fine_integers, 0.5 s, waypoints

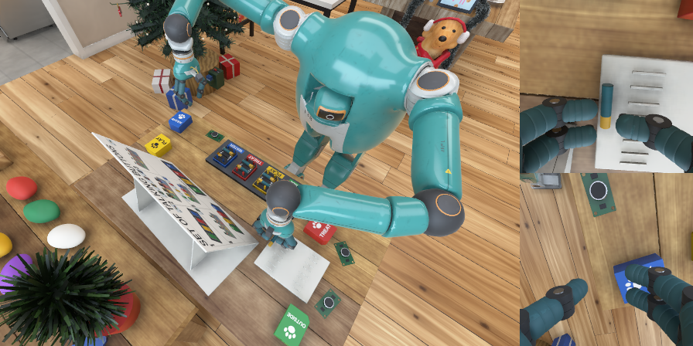R 390 -381 132, 0 1 -100, 100 -1 0, 32, tips 0 -25 145, 12 24 147, -12 25 147. L 531 154 30, 0 0 -100, -17 99 0, 14, tips 0 16 129, 12 -15 131, -12 -15 131. Base. Camera 757 289 711, -43 -39 -82, -70 71 4
38955,-38110,13207,-22267,-22100,-55,3210,0,-2488,14512,1152,2409,14680,-1151,2456,14667,53141,15443,3041,-2601,31298,-76,1366,0,1591,12919,1151,-1485,13078,-1151,-1483,13077,0,0,0

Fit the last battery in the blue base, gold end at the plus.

38962,-38113,13212,-22267,-22101,-57,3227,0,-2519,14520,1152,2419,14687,-1152,2444,14673,53083,15528,1072,-2597,31293,-69,436,0,1191,12919,1152,-945,13077,-1152,-943,13076,11,-14,0
